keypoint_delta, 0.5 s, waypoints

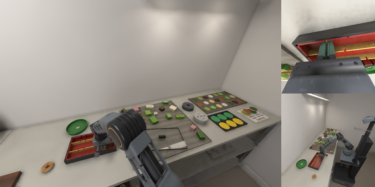R -241 661 416, -1 100 0, -96 -1 -27, 3. Base. Head -18 31. Camera 691, 0 51 86, 100 0 0

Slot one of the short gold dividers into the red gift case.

R500501500514500504485500496 B500500500
